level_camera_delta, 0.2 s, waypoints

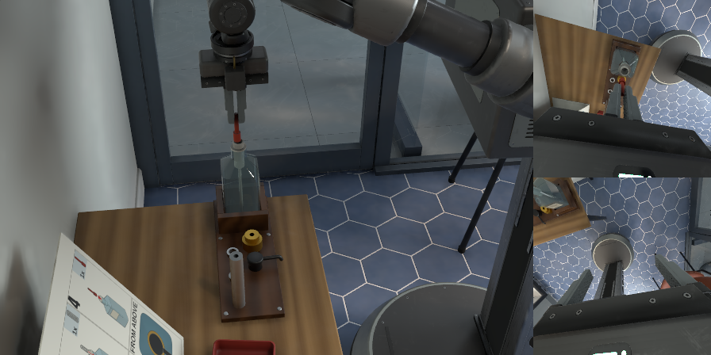R 133 571 1281, 0 100 0, -4 0 100, 110. L -65 699 1025, 0 100 0, 99 0 11, 7. Base. Camera 964, -1 63 77, 100 2 0

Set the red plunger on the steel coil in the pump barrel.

R500500500 L500495515500500500493 B500500500
